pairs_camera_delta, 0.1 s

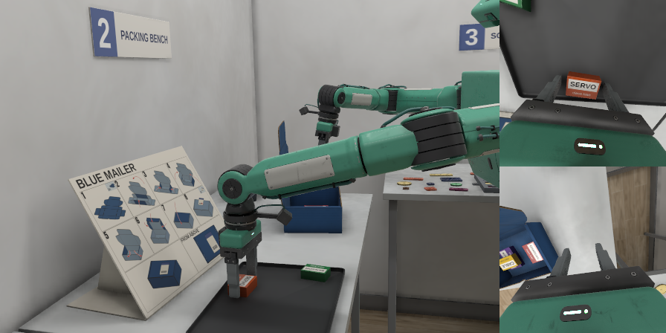R 246 -35 1728, -14 97 21, 33 -16 93, 50. L -13 239 1038, 4 98 19, -38 19 -91, 82. Base. Camera 449, -4 -98 -19

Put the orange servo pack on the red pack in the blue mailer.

R: position x=+0 y=+0 z=+0 | L: position x=+0 y=+0 z=+0 rotation rx=+0.0 ry=+0.0 rz=-0.1 grip=-40 | base forward=+0 left=+0 turn_left=+0.0
